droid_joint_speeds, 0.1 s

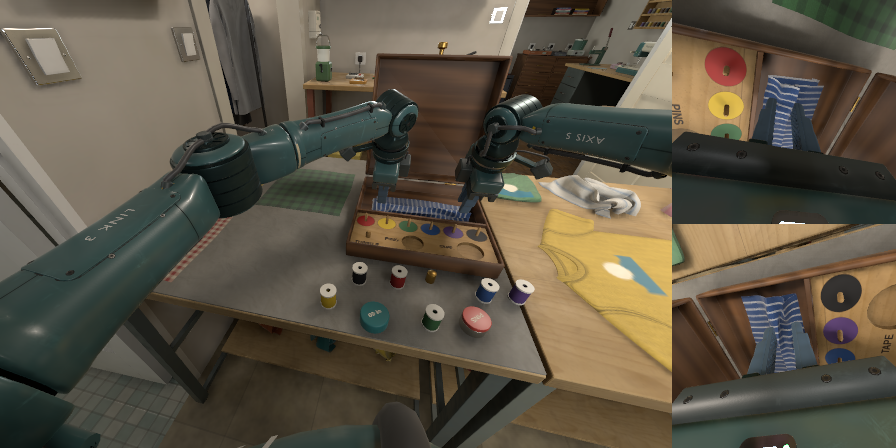R joints 107 23 -113 65 -80 68 130, 645 -167 74, 31 1 -95, -95 1 -31, 21. L joints 94 1 -87 46 77 -82 -45, 649 17 73, 31 1 -95, 95 -2 31, 20. Torso joints 248. Base. Head 12 38. Camera 114 18 389, 77 16 -61, 21 -98 0

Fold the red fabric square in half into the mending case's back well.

[0.12, 0.01, 0.04, 0.01, 0.04, 0.13, 0.00, 0.79, 0.10, 0.00, 0.07, 0.01, 0.03, -0.12, -0.02, 0.79, 0.000, 0.000, 0.000, 0.00, 0.00, 0.00]
